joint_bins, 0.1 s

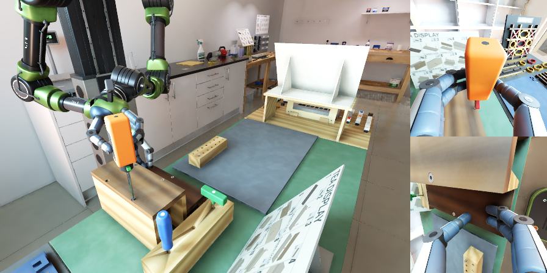R joints -21 -38 121 -53 -21 -131, 384 -177 101, 53 -6 -85, -84 -15 -51, 26, tips 0 -22 145, 12 22 147, -12 21 146. L joints -54 20 90 17 -39 89, 537 -328 305, 85 -35 -40, -38 -92 1, 35, tips 0 27 145, 12 -25 145, -12 -24 145. Torso joints 727. Base. Camera 932 -538 534, -55 70 -46, 79 61 -1

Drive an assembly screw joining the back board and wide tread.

128 128 128 128 128 128 87 128 128 128 128 128 128 128 128 128 128 128 128 128 128 128 41 128 128 128 128 128 128 128 128 128 128 128 128 128
